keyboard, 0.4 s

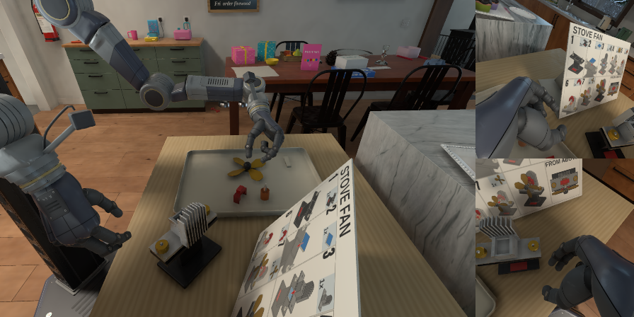R -222 349 303, 24 84 49, 39 38 -84, 33, tips 15 23 124, 23 71 125, 6 70 125, -10 40 66, -21 39 60. L 48 340 515, -45 53 -72, -85 -3 52, 14, tips 16 -26 123, 16 -66 124, 6 -43 73, -10 -40 65, -22 -39 59. Base. Camera 497, 0 56 83, 100 1 0

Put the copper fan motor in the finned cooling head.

R> a14 f7 s6 i12 q5 l8 L> d21 f44 w31 i13 q4 l8 z10 thumb 0 7 2 index -1 -7 2 middle 0 0 2 ring 0 0 1 little 0 0 1
